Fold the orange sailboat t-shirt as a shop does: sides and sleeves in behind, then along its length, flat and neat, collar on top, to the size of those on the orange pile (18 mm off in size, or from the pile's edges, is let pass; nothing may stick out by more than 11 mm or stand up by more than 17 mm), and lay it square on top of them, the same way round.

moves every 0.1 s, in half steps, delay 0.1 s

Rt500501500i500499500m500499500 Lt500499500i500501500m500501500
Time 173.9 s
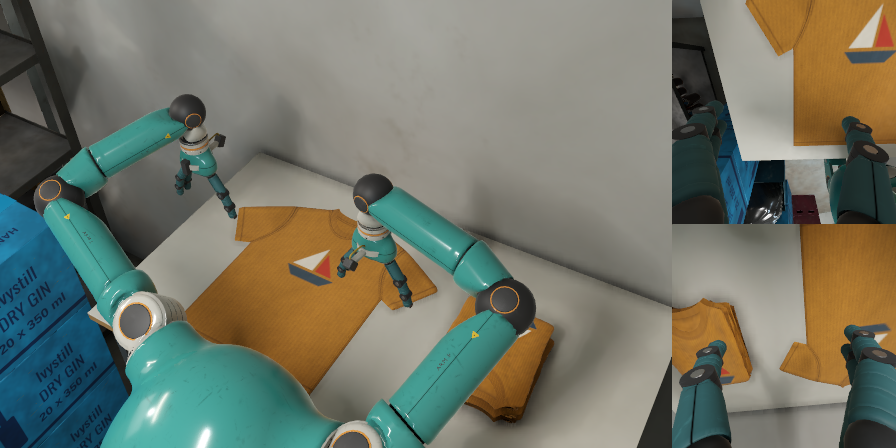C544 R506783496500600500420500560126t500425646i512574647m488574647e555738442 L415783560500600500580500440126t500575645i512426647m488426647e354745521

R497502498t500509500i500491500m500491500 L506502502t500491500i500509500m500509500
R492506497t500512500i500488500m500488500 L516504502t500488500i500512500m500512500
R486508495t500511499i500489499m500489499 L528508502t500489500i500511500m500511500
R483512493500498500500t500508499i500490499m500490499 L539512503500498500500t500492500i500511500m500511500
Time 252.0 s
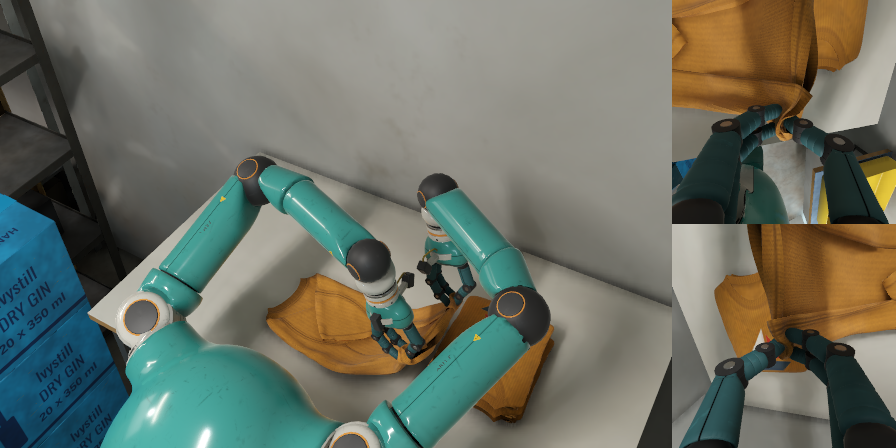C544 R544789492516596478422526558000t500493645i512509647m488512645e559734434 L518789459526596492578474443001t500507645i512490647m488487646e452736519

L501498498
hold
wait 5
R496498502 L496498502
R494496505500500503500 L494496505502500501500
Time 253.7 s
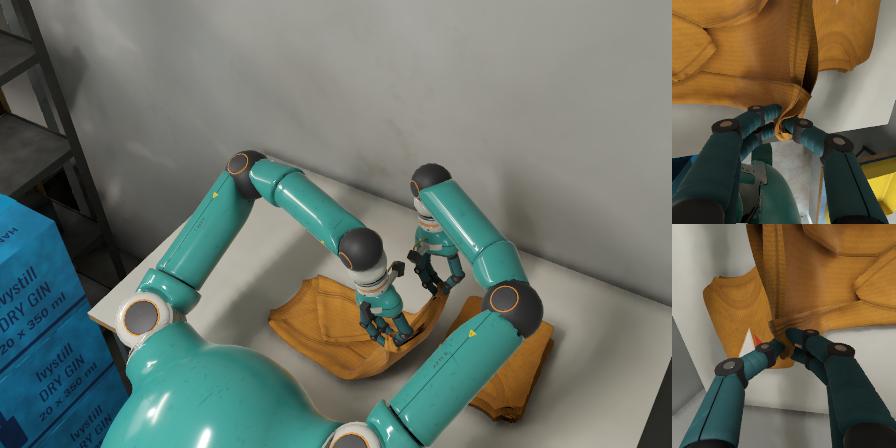C544 R537786497510598482421519558000t500494645i512509647m488512645e556734438 L511786465521598496579480441001t500507645i512490647m488487646e447733522

R464494526504500508500e482496519 L464494526506500509500
R463496528506502509500e483496517 L464494526506500509500
R463496528507500507500 L464498526504500508500
R463500528505500506500 L463500528504500508500
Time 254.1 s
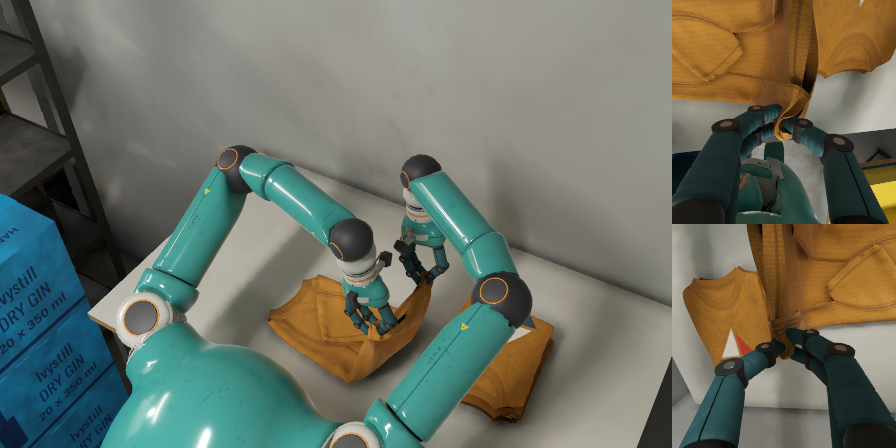C544 R530785503504599485420512559000t500494645i512509647m488512645e552733442 L504784470515599500579488441001t500507645i512490647m488487646e443732524

R462504529504500505500 L462502529505500506500
R462504529504500505500 L462504529504500505500
R460504528504500505500 L462506529503500507500e464498516
R460504528504500505500 L463506528503500507500
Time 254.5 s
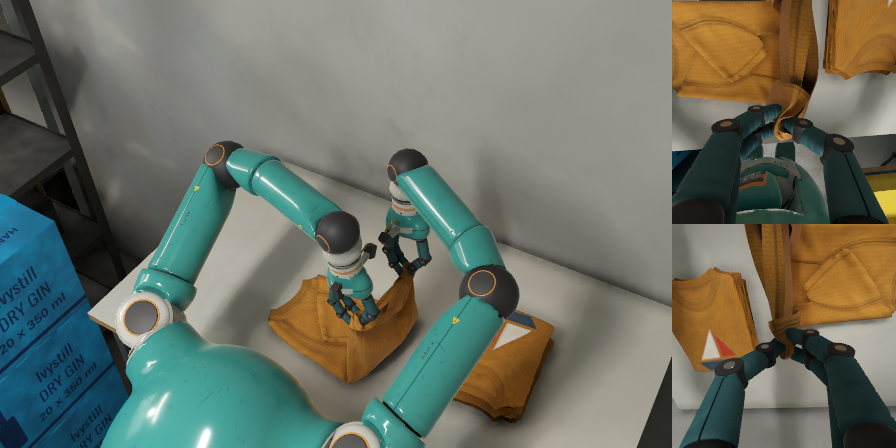C544 R520785510500599489420506560000t500494645i512509647m488512645e547735448 L494785477510599503580494440001t500507645i512490647m488487646e434732529

R462506529504500505500 L463504528503500507500
R462508529505500506500e475502524 L463508528503500507500
R463508528504500505500e476502520 L463508528504500505500
R464508526504500505500e475504521 L464510526504500505500
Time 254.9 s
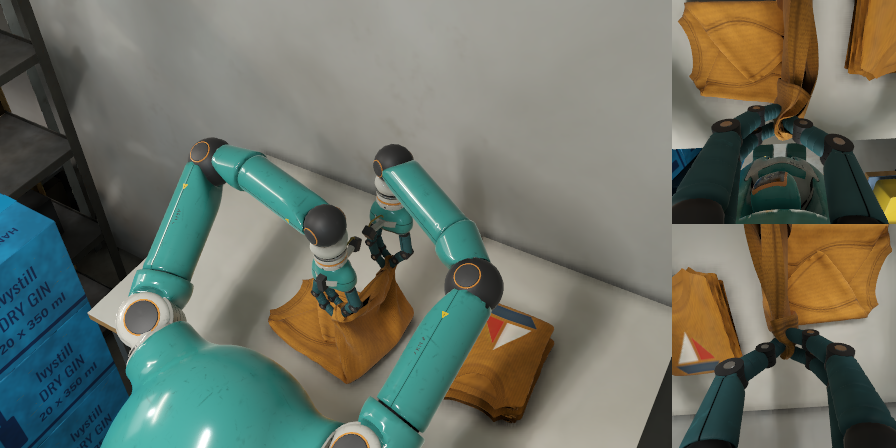C544 R513786516496600491420502560000t500494645i512509647m488512645e543736452 L487786483506600504580498440001t500507645i512490647m488487646e429733531

R465514525 L464514526501500506500
R467518526 L467518526501500506500
R466524527502500501500 L467522526502500504500
R467528526 L467528526502500504500
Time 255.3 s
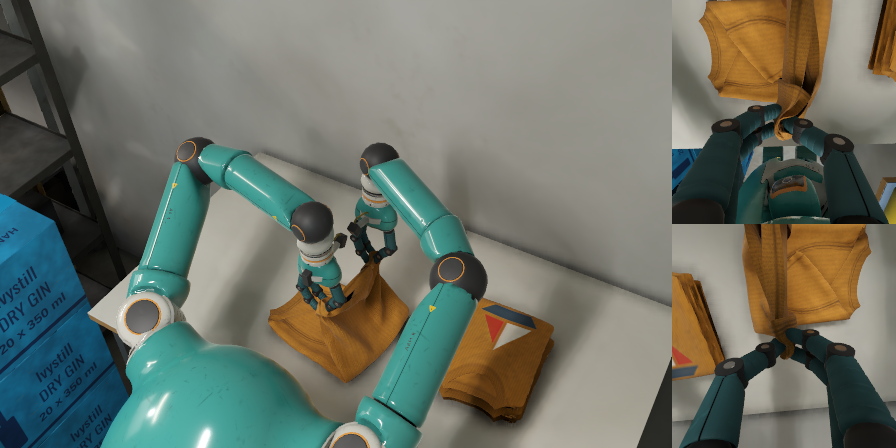C544 R504790522494600493420499560000t500494645i512509647m488512645e536739459 L479790489502600506580502440001t500507645i512490647m488487646e419736535

R468530524502500501500 L468530524502500504500
R468532524503500502500 L469532522502500504500
R469532522 L469532522502500504500
R469534522 L469534522502500504500
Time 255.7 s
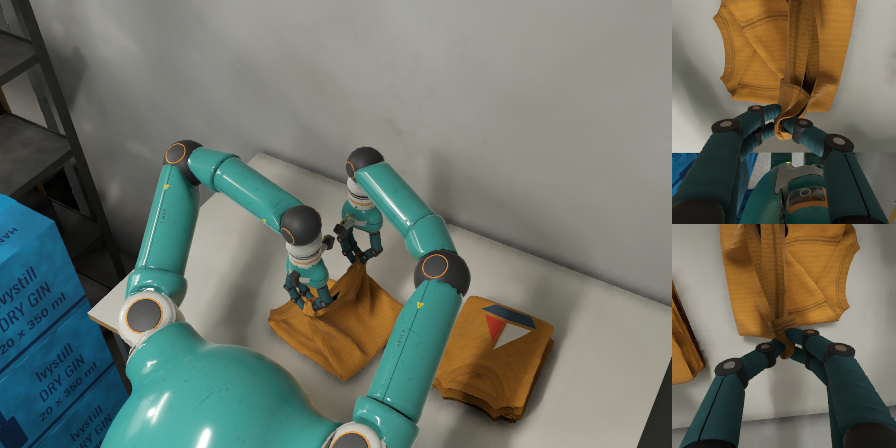C544 R498796527493600494420498560000t500494645i512509647m488512645e532742462 L472795494500600508580505440001t500507645i512490647m488487646e414739537

R469534522 L471534521
R471534521e467514519 L472534522500500503500
R473534520 L473532520500500503500
R473534520500500500500 L475534519
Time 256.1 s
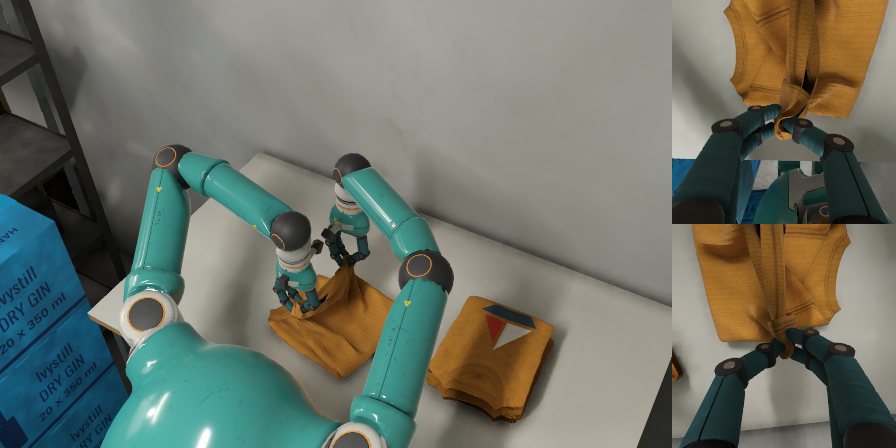C544 R491803532493600494420497560000t500494645i512509647m488512645e525747466 L466803499498600508580507441001t500507645i512490647m488487646e408743539

R475536519 L475536519502500501500
R475536519498500499500 L475536519503500502500e473512503
R477534518 L477534515
R480530515500500497500 L481530513
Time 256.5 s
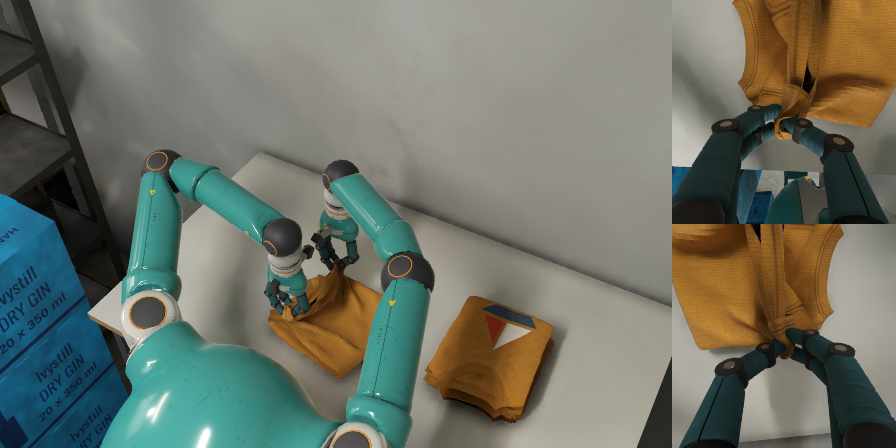C544 R486811536493600494420498560000t500494645i512509647m488512645e517752470 L460811503496599509580509441001t500507645i512490647m488487646e401747541

R484526513 L484528513500500503500
R485526511 L485526511
R489524509 L489522509t500472482
R490518507 L490518507
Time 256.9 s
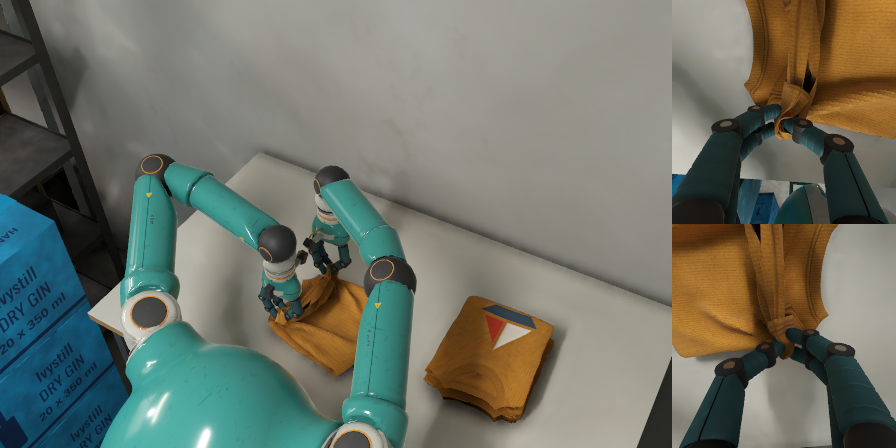C544 R482817539494600493420499560000t500494645i512509647m488512645e511757473 L457817506495599510580510441001t500507645i512490647m488487646e397750541

R491514506 L492514504
R492512504498500499500 L495512504
hold
hold
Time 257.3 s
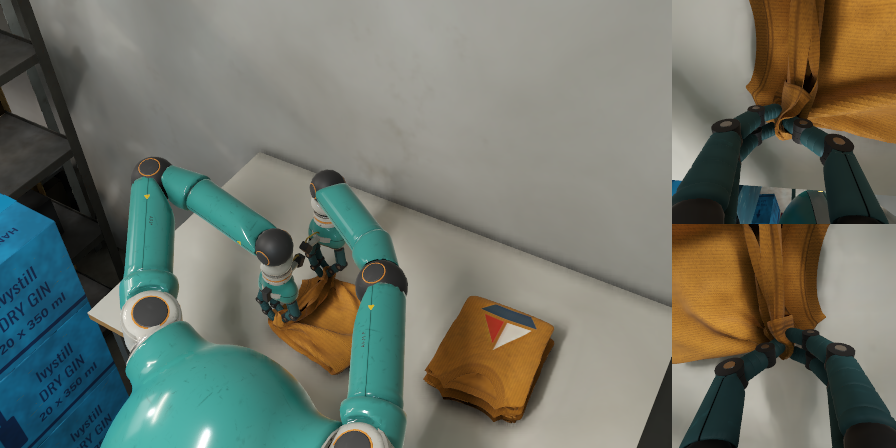C544 R480820540494600493420500560000t500494645i512509647m488512645e507760474 L455820507495599510580510441001t500507645i512490647m488487646e395752541

hold
hold
hold
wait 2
R500506500502500501500 L500506500
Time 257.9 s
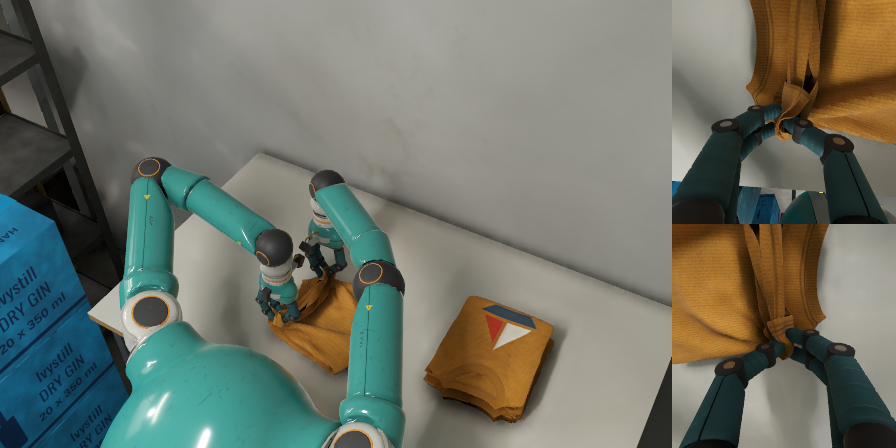C544 R480820540495600492420500560000t500494645i512509647m488512645e506760474 L455820507495599510580510441001t500507645i512490647m488487646e395752542

R500512500504500505500 L498512499501500498500
R500518500505500506500 L498518499500500497500
R501518498504500505500 L500518500
R500518497504500505500 L500516500500500497500
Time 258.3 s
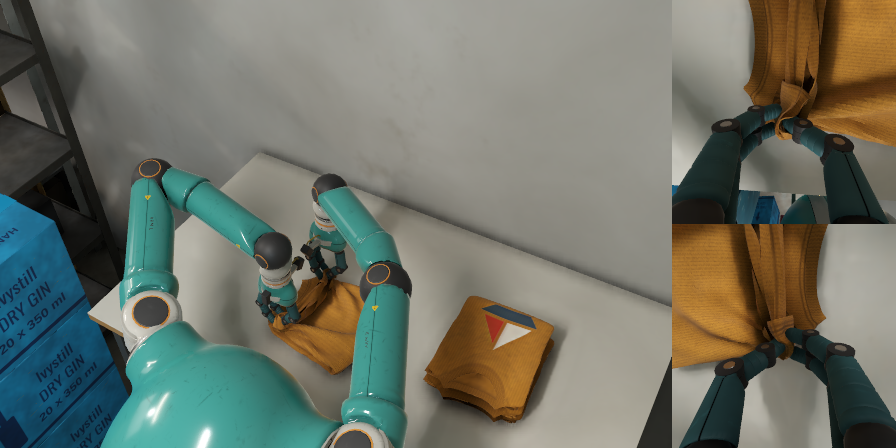C544 R480823540492600495420497560000t500494645i512509647m488512645e510761473 L455823507496599510580509441001t500507645i512490647m488487646e395753542

R500514500505500503500 L500514500498500496500
R500508500503500502500t500528482 L500510500
hold
hold
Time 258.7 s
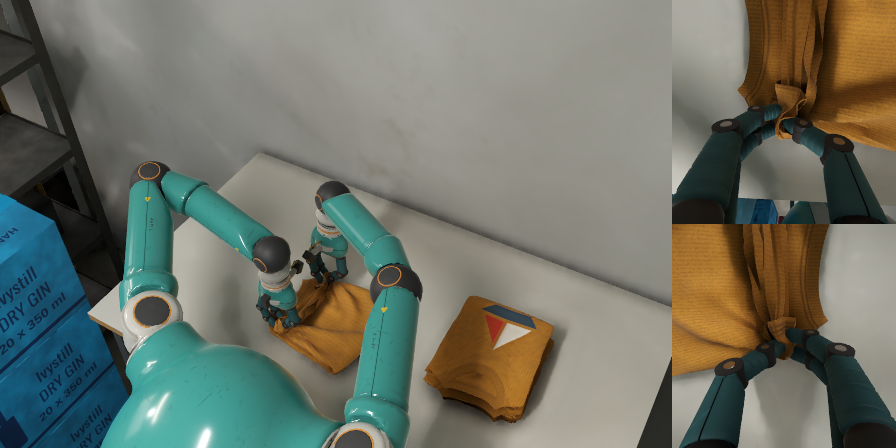C544 R480825540489599498420493559000t500494645i512509647m488512645e514762473 L455826507498600509580507441001t500507645i512490647m488487646e394755542

hold
R500502500
R500504500 L500502500
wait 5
R500502500
hold
hold
L499502502
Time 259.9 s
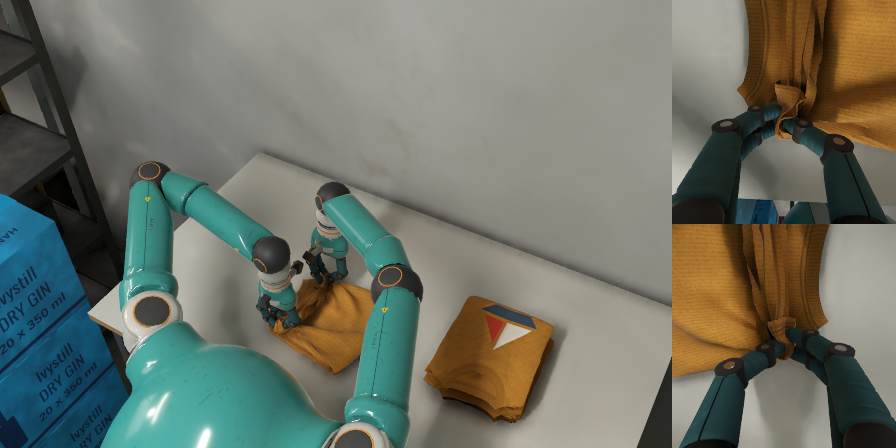C544 R480826540489599498420493559000t500494645i512509647m488512645e514762473 L455826507498600509580507441001t500507645i512490647m488487646e394755542

R498502503502500501500 L496502502
R494502505 L494502505
R490502507502500504500 L490502507
R486500510505500506500 L485500511
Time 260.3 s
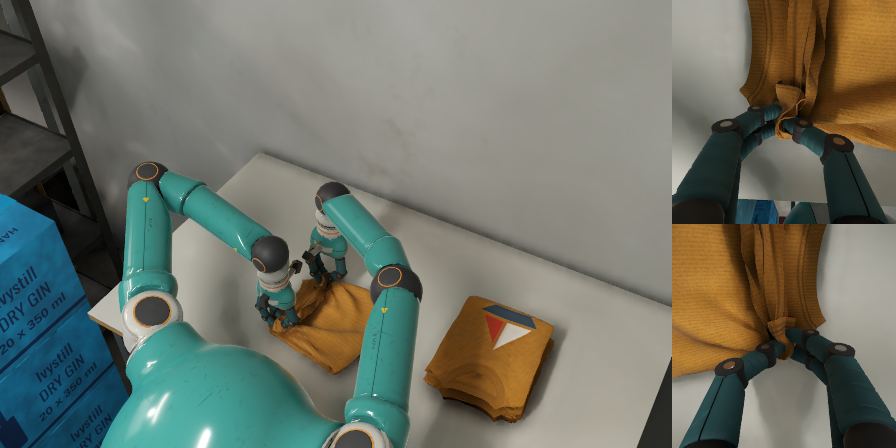C544 R478826541488599499420491559000t500494645i512509647m488512645e514763473 L454826508498600509580507441001t500507645i512490647m488487646e392755542

R482500512507500507500 L481500513497500500500
R480500515507500510500 L478502517
R476498517507500510500 L476502517
R476498517507502510500 L475500519
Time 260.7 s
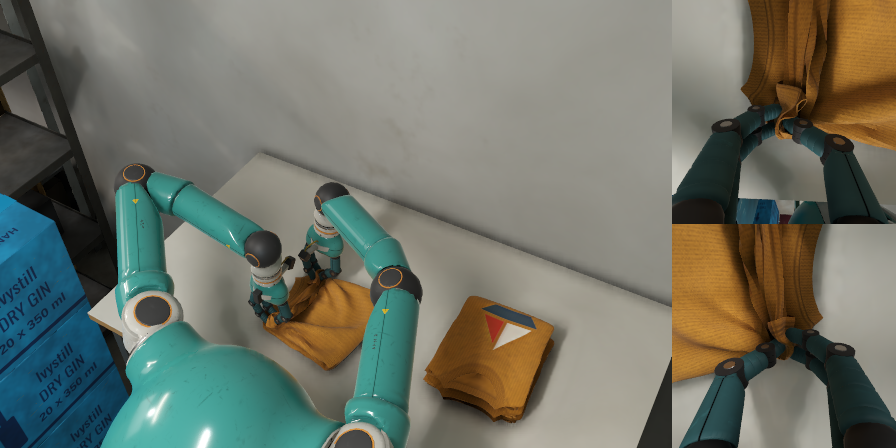C544 R474826544481598504421483559000t500494645i512509647m488512645e514764473 L449826511498600508580506441001t500507645i512490647m488487646e384755540

R475498519509500511500 L473500520497500500500
R475498519509500511500 L472500519
R476496517509500511500 L475500519498500499500
R476496517509500511500 L475502519498500499500
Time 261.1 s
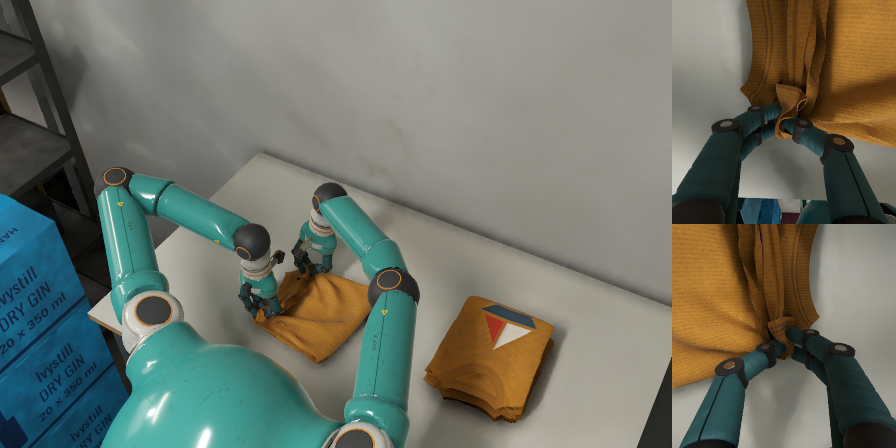C544 R468825548473596510423472557000t500494645i512510647m488513645e513765473 L443825515498600506580505441001t500507645i512490647m488487646e375754537

R477498518510502510500 L475502519
R477498518509502509500 L472500519497500500500
R476494517509500511500 L472500519
R475496519509500511500 L473502520
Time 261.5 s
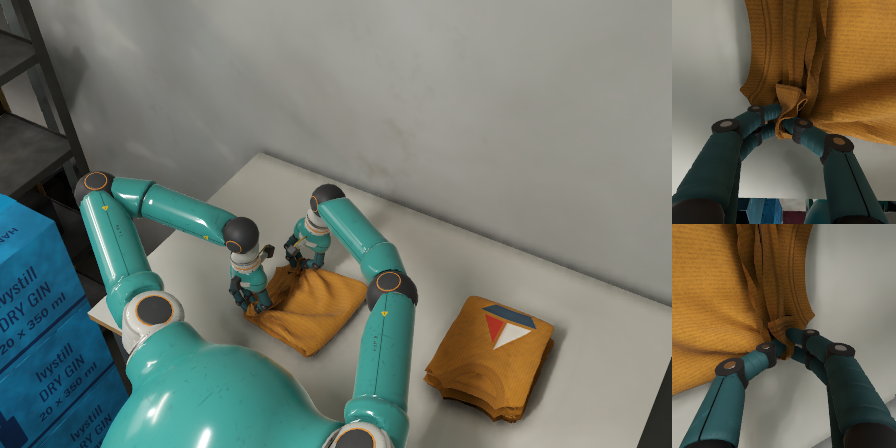C544 R464824551467593516425464556000t500494645i512510647m488513646e512767473 L438825519499600504580504441001t500507645i512490647m488487646e368753534

R476500517509500511500 L475502519497500500500
R476498517509500511500 L475500519
R478494517509500511500 L475500519
R478494517509500511500 L472502519498500499500
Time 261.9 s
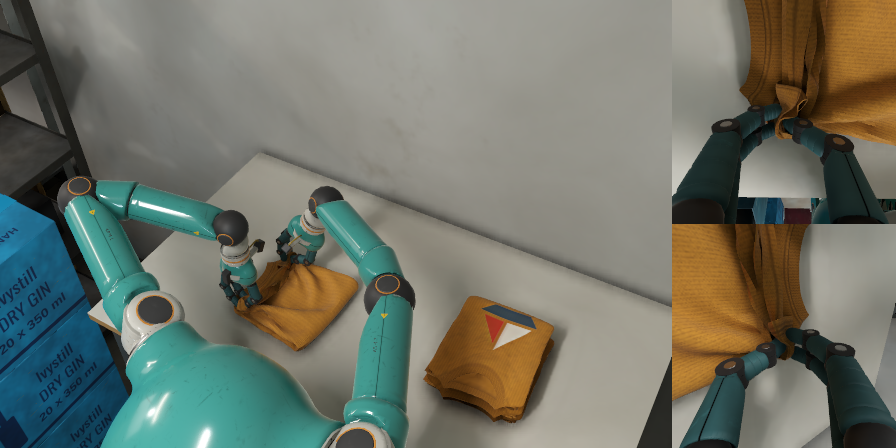C544 R458823555460589522429454553000t500495645i512510647m488513646e511769474 L433825523499600503580503440001t500507645i512490647m488487646e361752529

R476498517509500511500 L472502519
R475500519507500510500 L475500519497500500500
R476498517509502509500 L476500517
R481494513509502509500 L476502517
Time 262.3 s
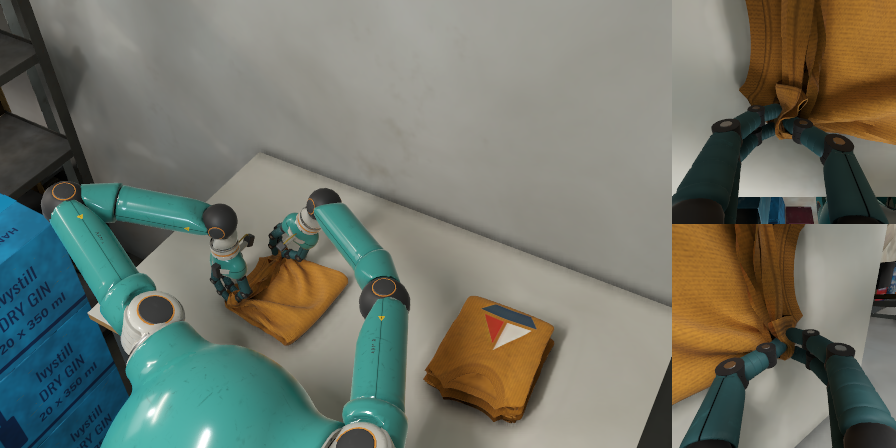C544 R452823559452583528433445550000t500495644i512510647m488513646e509772474 L427825527499600501580501440001t500507645i512490647m488487646e354751523

R487492511507500507500 L480502515498500499500
R487496511505500506500 L484502513
R486500510505500506500 L487502508
R490502507504500505500 L491500506
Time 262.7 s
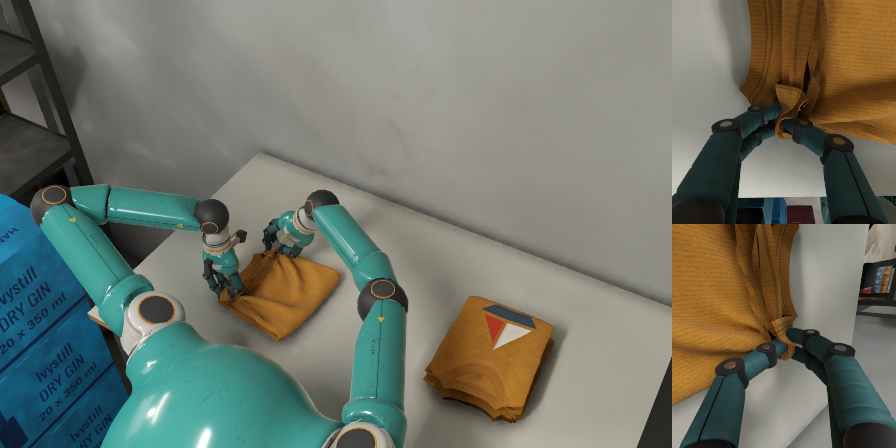C544 R449822561449580531436440548000t500495644i512510648m488513646e508773474 L423826530500600500580500440001t500507645i512490647m488487646e351750520

R497502505 L495500504
hold
hold
R501496498 L501496498
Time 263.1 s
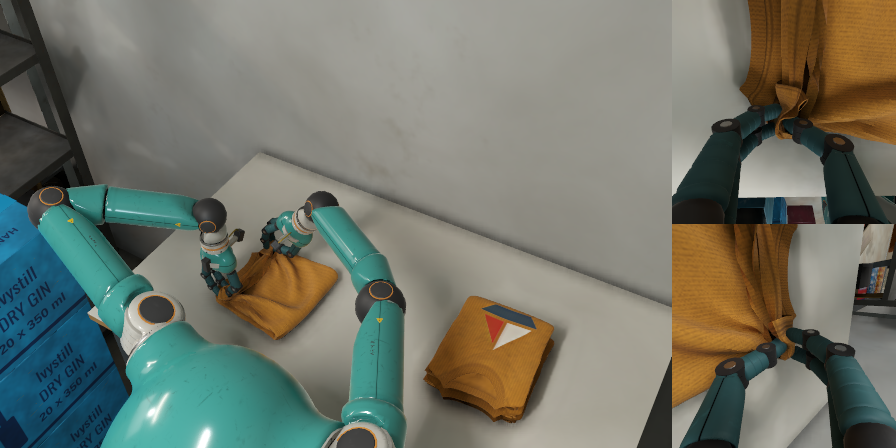C544 R449822562447579532437438547000t500495644i512510648m488513646e507774474 L422826531500600500580500440001t500507645i512490647m488487646e350750519

R504490498498500499500 L504490498
R505486496498500496500 L505484496
R506484495498500496500 L506480495
R509480494496500495500 L510476493
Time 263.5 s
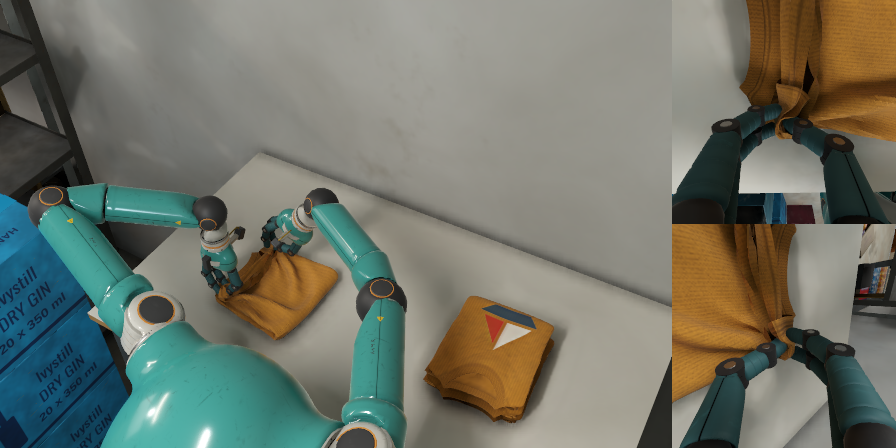C544 R449820562449580531436440548000t500495644i512510648m488513646e507773474 L423823530500600500580500440001t500507645i512490647m488487646e350750520

R512476494496500495500 L513472492
R511472491493500495500 L514468490501500498500
R515470489493500495500 L516464487
R519466487493498493500 L519460484
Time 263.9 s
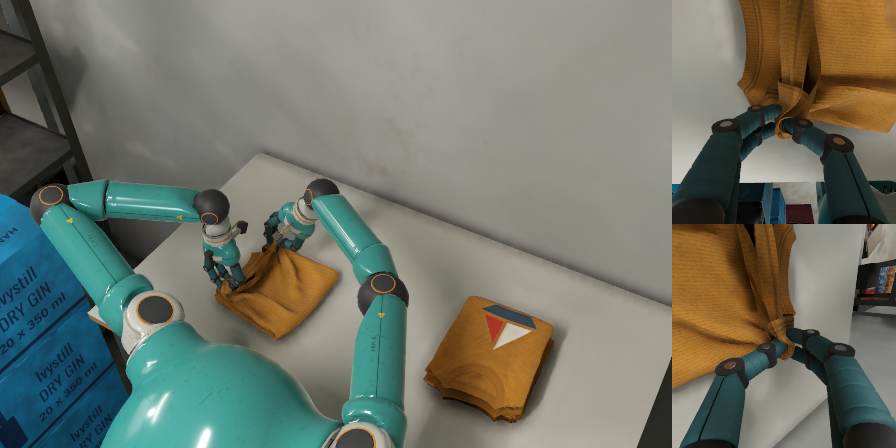C544 R452813559452583528433445550000t500495644i512510647m488513646e509768474 L426816528501600501580500440001t500507645i512490647m488487646e352749521

R523464485494498491500 L523458482501500498500
R525462481494500491500 L525458481
R528462478491500491500 L529456479
R531458478490500490500 L533454477501500498500
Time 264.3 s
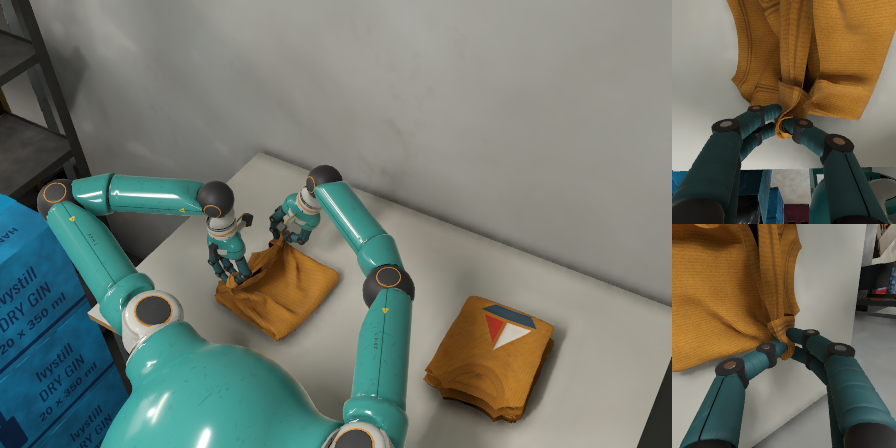C544 R458805555457587523430452552000t500495644i512510647m488513646e511761473 L432806523501600502580500440001t500507645i512490647m488487646e356748524

R533458477489500487500e506460492 L535456475
R536456474489498487500e506458495 L537454472501500498500
R540454472489498487500e506460492 L542452468501500498500
R544456470489500487500 L545456468501500498500e558482526
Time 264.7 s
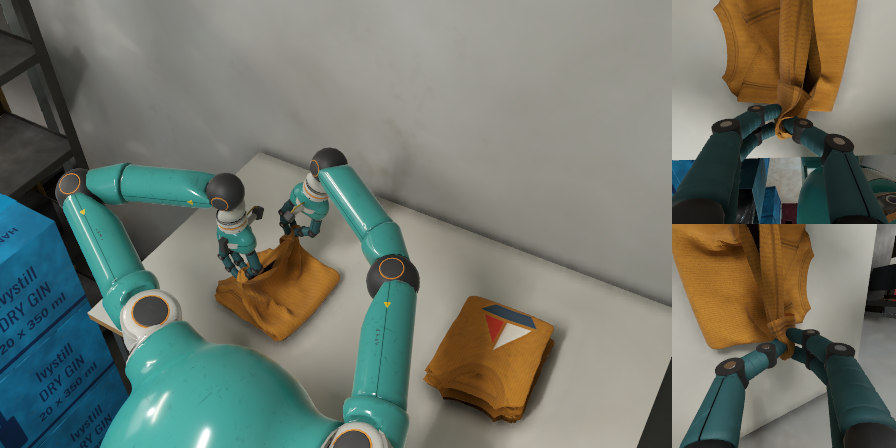C544 R464797550464592517426461555000t500495644i512510647m488513646e513755472 L439797518502600503580500440001t500507645i512490647m488487646e362747528

R543462467489500487500 L546462466501500498500
R545468468489500487500 L546468466501500498500
R545478468488500486500 L546478466501500498500
R545486468489500487500 L548488467
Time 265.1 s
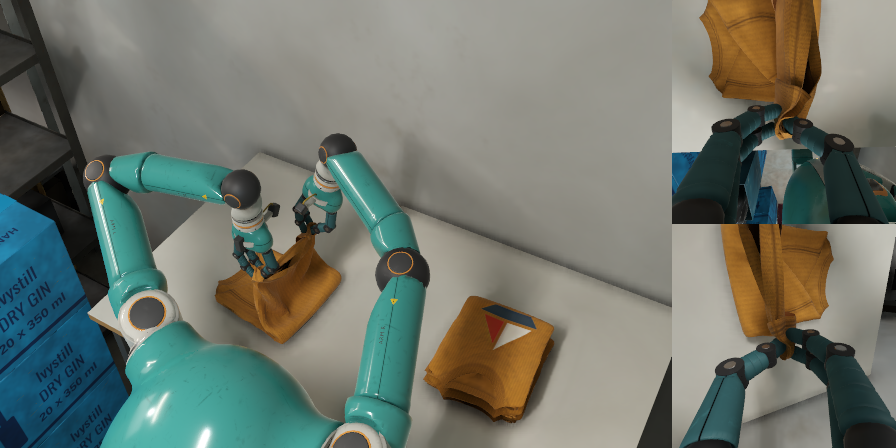C544 R476789542474596508423474558000t500495645i512510647m488513645e517747469 L450789510503600505580500440001t500507645i512490647m488487646e379743535

R546492466493500490500 L547492465501500498500
R547496465494498491500 L547496465e565484509
R547496465494498491500 L549496466
R547496465493500493500 L547496465501500498500
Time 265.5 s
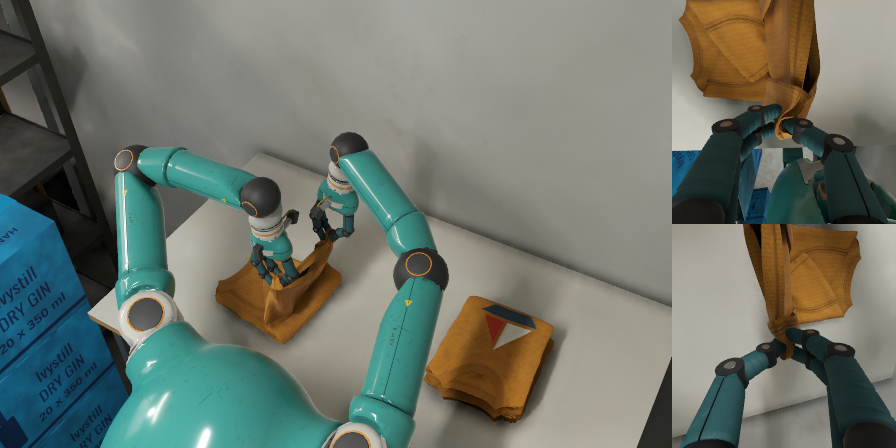C544 R485787535480598504421482558000t500495645i512510647m488513645e524745466 L459788504504600506580501440001t500507645i512490647m488487646e390740537

R547498465493500493500e537484479 L547498465
R546500466493500493500e536488477 L547500465
R545502468495500494500e538496478 L546502466
R545510468e545500475 L543510467500502500500
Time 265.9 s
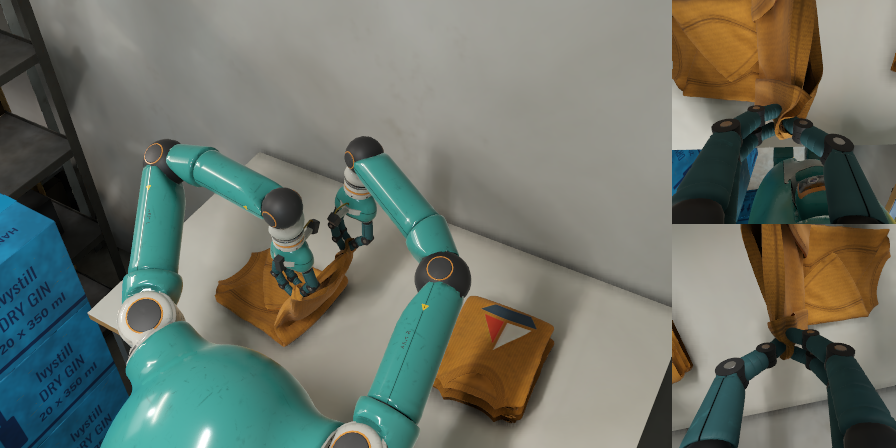C544 R495787528485599500420488559000t500495645i512510647m488512645e533743462 L469787496504600506580501440001t500507645i512490647m488487646e405738537

R545520468 L543520467502502501500
R542530468498500499500 L543530467503500502500
R542536468 L544536470
R541540470 L541540470502500501500
